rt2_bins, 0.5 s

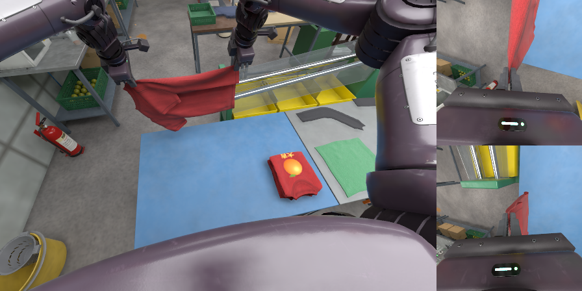R 709 -216 408, 37 2 -93, -93 -4 -38, 5. L 693 169 407, 38 2 -93, -93 -4 -38, 4. Base. Camera 128 -16 772, 54 -12 -83, -22 -98 0

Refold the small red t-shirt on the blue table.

0 125 127 109 128 127 128 240 125 128 108 128 128 128 241 128 128 128
